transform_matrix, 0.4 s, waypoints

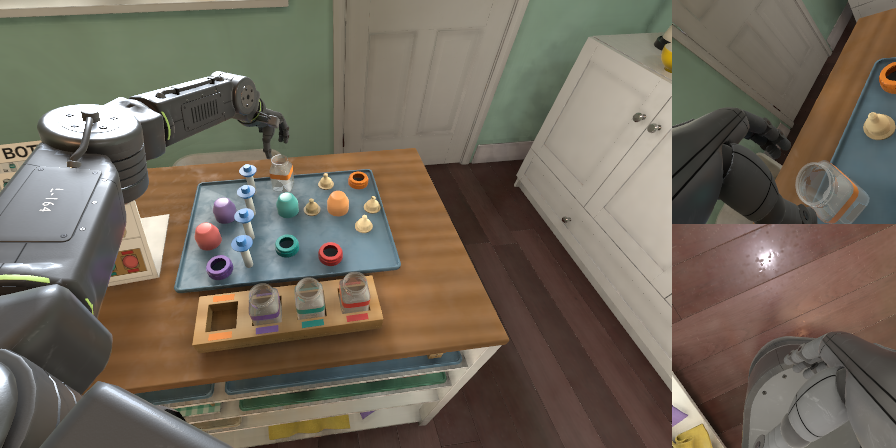R 181 -242 402, 47 68 -56, -40 -40 -83, 81, tips 13 -10 103, 18 89 104, 3 90 105, -11 90 102, -24 88 86. L 696 418 897, 0 0 -100, -100 0 0, 57, tips 12 -4 105, 20 -74 106, 5 -74 105, -8 -34 55, -18 -33 49. Base. Head 22 48. Camera 126 30 1365, 62 25 -74, 38 -93 0
right matrix: 0.787 -0.399 0.470 0.181 -0.610 -0.398 0.685 -0.242 -0.087 -0.826 -0.557 0.402; gripper: 0.081; thumb: 0.013 -0.010 0.103; index: 0.018 0.089 0.104; middle: 0.003 0.090 0.105; ring: -0.011 0.090 0.102; little: -0.024 0.088 0.086
left matrix: 0.003 -1.000 0.003 0.696 -1.000 -0.003 0.000 0.418 0.000 -0.003 -1.000 0.897; gripper: 0.057; thumb: 0.012 -0.004 0.105; index: 0.020 -0.074 0.106; middle: 0.005 -0.074 0.105; ring: -0.008 -0.034 0.055; little: -0.018 -0.033 0.049
base: 0.000 0.000 0.000
head: 0.386 0.838

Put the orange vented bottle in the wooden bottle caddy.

right matrix: 0.787 -0.399 0.470 0.181 -0.611 -0.398 0.685 -0.242 -0.086 -0.826 -0.557 0.402
left matrix: 0.002 -1.000 0.003 0.698 -1.000 -0.002 0.001 0.416 -0.001 -0.003 -1.000 0.855
head: 0.388 0.838
